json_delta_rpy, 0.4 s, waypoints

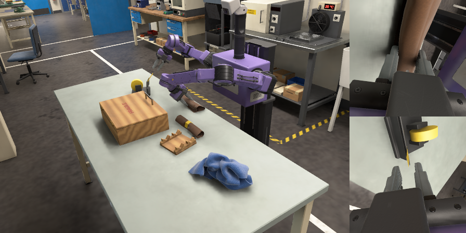R 428 -378 1038, 56 -23 -79, 73 -31 61, 26. L 384 -52 908, -61 -2 -79, -79 -2 61, 33. Base. Camera 1118 1264 1644, -38 -79 -48, -88 47 -8

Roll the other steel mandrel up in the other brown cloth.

{"right": {"position": {"x": -0.9, "y": 0.0, "z": 0.5}, "rotation": {"roll": 0.0, "pitch": -0.1, "yaw": 0.0}}, "left": {"position": {"x": 3.7, "y": 0.5, "z": 1.1}, "rotation": {"roll": 0.7, "pitch": -10.6, "yaw": -0.1}, "grip": 0.00}, "base": {"forward": 0.1, "left": 0.0, "turn_left": 0.0}}
